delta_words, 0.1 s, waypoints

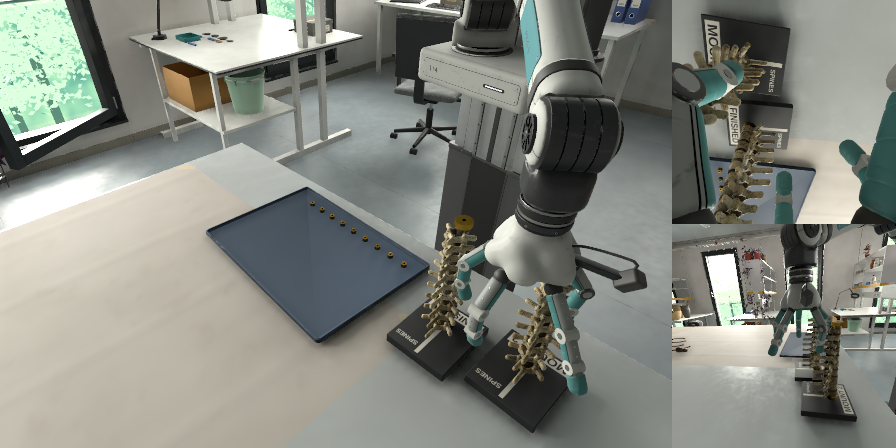R 223 432 390, 0 100 0, -100 0 8, 114, tips 0 -65 147, 113 -37 129, 38 53 147, -38 53 147, -113 -36 129. Base. Camera 626, -1 59 81, 100 2 0

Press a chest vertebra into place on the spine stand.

R up 75 tipaway 0 open 1t500500500i500500501m500500500r500500500l500500500 B500500500
